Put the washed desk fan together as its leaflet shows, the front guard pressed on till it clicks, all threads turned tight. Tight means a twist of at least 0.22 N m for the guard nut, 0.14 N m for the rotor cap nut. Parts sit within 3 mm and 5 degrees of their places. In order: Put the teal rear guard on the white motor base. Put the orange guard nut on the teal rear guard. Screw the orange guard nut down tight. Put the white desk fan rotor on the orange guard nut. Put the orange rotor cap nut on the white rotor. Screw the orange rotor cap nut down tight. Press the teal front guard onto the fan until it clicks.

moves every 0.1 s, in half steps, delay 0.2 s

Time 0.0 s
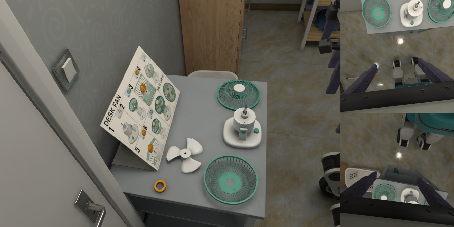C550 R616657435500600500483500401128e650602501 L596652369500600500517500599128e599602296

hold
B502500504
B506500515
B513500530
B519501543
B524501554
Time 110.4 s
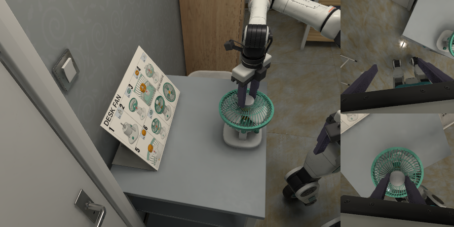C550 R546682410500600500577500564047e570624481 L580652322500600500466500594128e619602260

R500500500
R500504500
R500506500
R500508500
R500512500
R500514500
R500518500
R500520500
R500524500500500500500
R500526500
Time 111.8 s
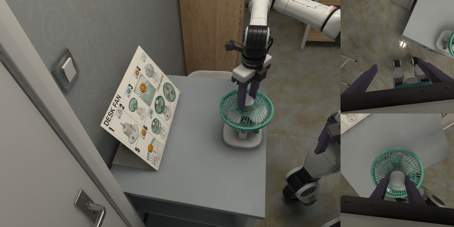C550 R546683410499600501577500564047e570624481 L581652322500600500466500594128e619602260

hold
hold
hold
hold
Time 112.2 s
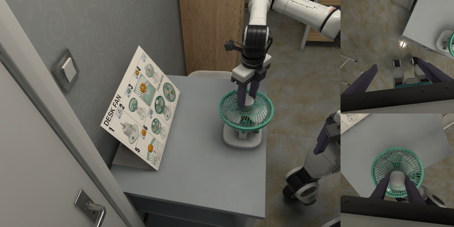C550 R546683410500600500577500563047e570624481 L580652322500600500466500594128e619602260

R500500500
hold
R500498500
R500496500
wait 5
R500500500
hold
hold
hold
R500500500500500500519
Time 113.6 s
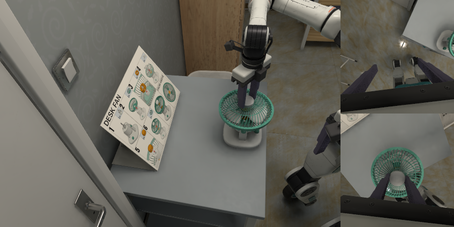C550 R546683410500600500577500564047e570624481 L580652322500600500466500594128e619602260

hold
hold
hold
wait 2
R500496500500500500533
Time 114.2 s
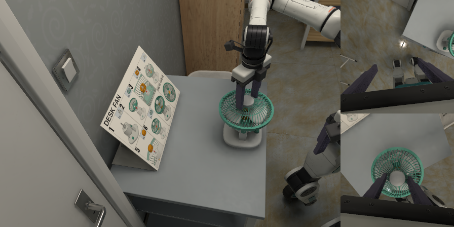C550 R546683410500600500577500563066e570624481 L580652322500600500466500594128e619602260

R502484500
R504472499
R507464503
R515462505
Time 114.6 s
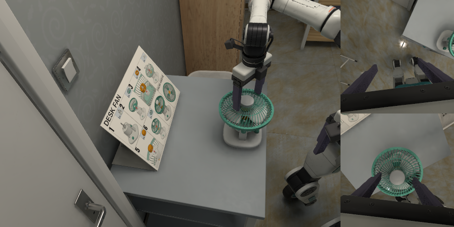C550 R547680410500600500577500563099e570624481 L580652322500600500466500594128e619602260

R526462507
R534466507
R539468508
R537474508
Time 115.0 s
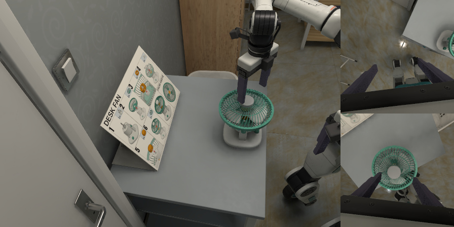C550 R551672411500600500577500564099e571621482 L580652322500600500466500594128e619602260

R528480506
R519488504
R509494502
hold
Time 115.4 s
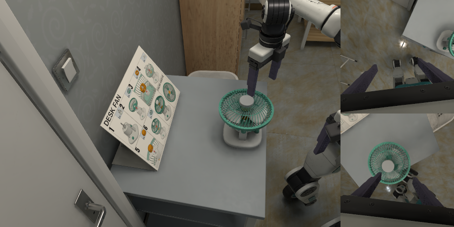C550 R558667413499600500577501564099e573620483 L580652322500600500466500594128e619602260

hold
hold
hold
hold
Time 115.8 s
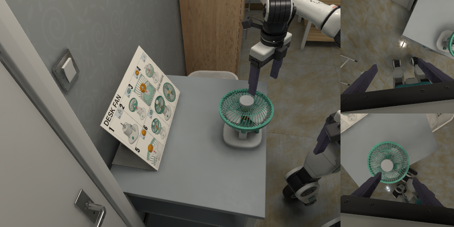C550 R559666413500600500577500563099e573620484 L580652322500600500466500594128e619602260

hold
hold
hold
hold
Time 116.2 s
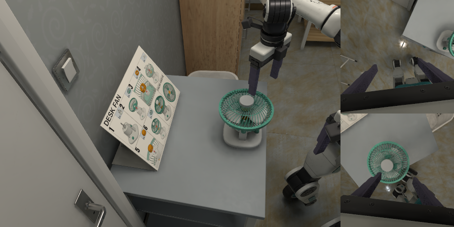C550 R559666413500600500577500563099e573620483 L580652322500600500466500594128e619602260

hold
hold
hold
hold
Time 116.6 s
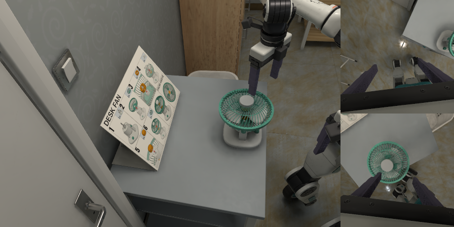C550 R559666413500600500577500563099e573620483 L580652322500600500466500594128e619602260

done
